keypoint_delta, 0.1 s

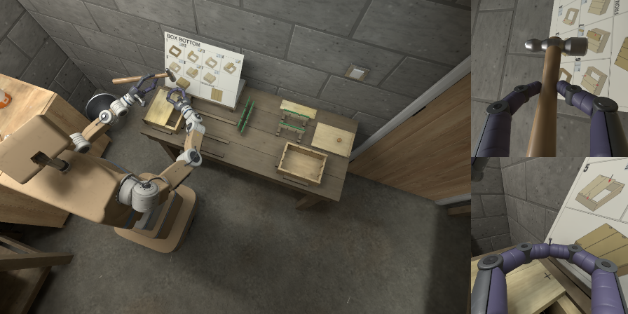R -360 1269 811, -56 3 83, 83 0 56, 0, tips 0 -6 130, 0 6 130. L -418 1135 794, 76 -25 60, 22 97 12, 15, tips 0 16 145, 0 -16 146. Base. Camera 1385, -1 95 31, 100 1 0

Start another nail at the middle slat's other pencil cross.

R500504500t500503499i500494496 L500499500497486498504514501t500473486i500537477 B500500500
